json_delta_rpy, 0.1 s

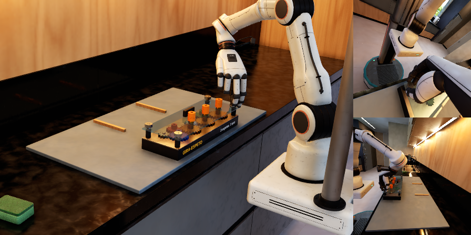R 438 -199 113, -1 -1 -100, -68 73 0, 17, tips 21 47 176, 34 85 178, 9 86 178, -14 61 79, -31 60 72. Base. Camera -362 1471 736, 50 -79 -36, -83 -55 5

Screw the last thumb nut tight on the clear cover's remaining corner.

{"arm": {"rotation": {"roll": 0.1, "pitch": 0.0, "yaw": -2.6}, "thumb": {"thumb_x": -0.1, "thumb_y": -2.2, "thumb_z": 0.6}, "index": {"index_x": 0.1, "index_y": 1.6, "index_z": 0.6}, "middle": {"middle_x": 0.2, "middle_y": 1.3, "middle_z": 0.3}}}
